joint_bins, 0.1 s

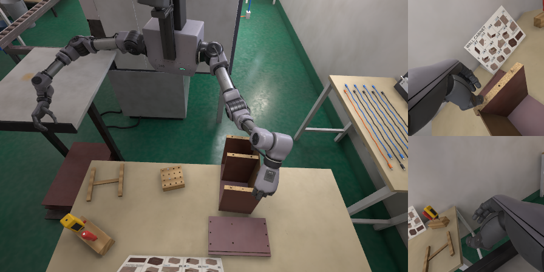R joints -11 82 77 152 -34 -8, 502 -576 986, 41 77 -50, 88 -47 0, 42, tips 15 18 125, 23 76 126, 5 76 125, -13 76 122, -34 76 109. L joints 65 29 53 31 -87 -25, 676 523 1075, 0 0 -100, -99 16 0, 16, tips 15 -31 124, 22 -63 126, 5 -62 125, -11 -40 66, -27 -38 59. Torso joints 432. Base. Camera 1047 360 1855, -60 -10 -79, -20 98 3

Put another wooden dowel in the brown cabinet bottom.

128 128 128 128 128 128 113 128 128 128 128 128 128 128 128 128 128 128 128 128 128 128 127 128 128 128 129 128 43 128 128 128 128 128 128 128 128 128 128 128 128 128 128 128 128 128 128 128
